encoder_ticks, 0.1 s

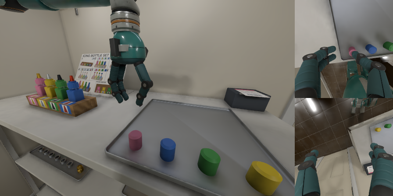R joints -15 141 45 87 -44 97 117, 399 -317 367, 0 0 -100, 0 100 0, 126, tips 0 -75 146, 12 74 147, -12 74 147. L joints 84 84 -66 132 -83 85 -16, 344 249 115, 0 0 -100, 11 -99 0, 39, tips 0 29 145, 12 -28 147, -12 -28 147. Torso joints 472. Base. Head 39 20. Camera 181 58 205, 73 59 -34, 63 -78 0
1877,3653,2560,3039,1543,3150,3385,126,0,-75,146,12,74,147,-12,74,147,3005,3005,1292,3551,1108,3013,1866,39,0,29,145,12,-28,147,-12,-28,147,472,0,0,2048,2491,2275

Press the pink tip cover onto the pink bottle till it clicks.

1876,3653,2560,3040,1544,3150,3385,126,0,-75,146,12,74,147,-12,74,147,3022,2973,1270,3572,1094,3004,1975,40,0,29,146,12,-28,147,-12,-28,147,473,0,0,2048,2491,2275
